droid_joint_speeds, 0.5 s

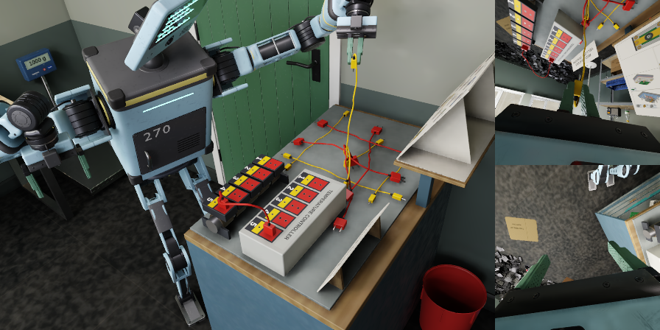R joints 138 77 -80 124 -63 115 -126, 321 -367 310, 0 0 -100, 0 100 0, 110. L joints 138 82 -77 87 120 -91 -31, 456 474 411, 48 -51 -71, 73 68 0, 14. Torso joints 448. Base. Camera 1303 -342 936, -71 36 -60, 52 85 -11

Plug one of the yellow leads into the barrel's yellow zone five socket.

[0.00, 0.00, 0.00, 0.00, 0.00, 0.00, 0.00, 0.00, 0.07, -0.27, 0.08, -0.39, 0.03, -0.26, -0.16, 1.00, 0.000, 0.000, 0.000, 0.000]
